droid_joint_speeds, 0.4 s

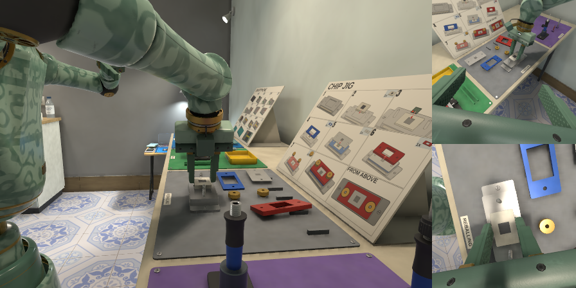R joints 103 71 -103 111 -104 73 -56, 481 -302 49, 11 32 -94, 95 -31 1, 35. L joints 86 37 -54 142 88 -80 -133, 399 -8 280, 38 -78 -50, -93 -31 -21, 110. Torso joints 237. Camera 266 -801 220, 44 88 -18, 90 -44 2

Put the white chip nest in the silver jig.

[-0.02, 0.00, 0.00, 0.00, -0.01, -0.03, 0.02, 0.72, 0.00, 0.00, 0.00, 0.00, 0.00, 0.00, 0.00, 0.00, 0.000]
